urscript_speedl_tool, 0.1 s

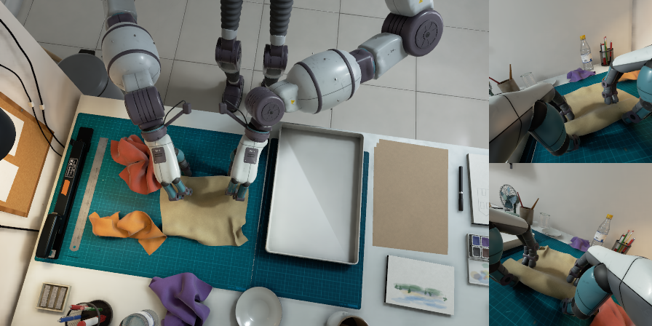R -159 1008 250, 29 94 -17, 0 -18 -98, 35, tips 22 29 153, 29 85 154, 6 85 155. L -29 1008 250, -29 94 -16, 0 17 99, 34, tips 21 -30 153, 30 -84 155, 6 -85 155. Base. Camera 1038, 1 96 29, 100 -1 0

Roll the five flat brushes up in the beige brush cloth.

speedl(in_tool([0.000, 0.000, 0.000, 0.00, 0.00, 0.00]), a=5) # right
rq_move(192) # right
set_thumb([0.001, 0.045, -0.014]) # right
set_index([-0.004, -0.032, -0.005]) # right
set_middle([0.000, -0.016, -0.009]) # right
speedl(in_tool([0.000, 0.000, 0.000, 0.00, 0.00, 0.00]), a=5) # left
rq_move(200) # left
set_thumb([0.001, -0.036, -0.010]) # left
set_index([0.000, 0.024, -0.005]) # left
set_middle([0.000, 0.022, -0.010]) # left
set_base([0.000, 0.000, 0.00])
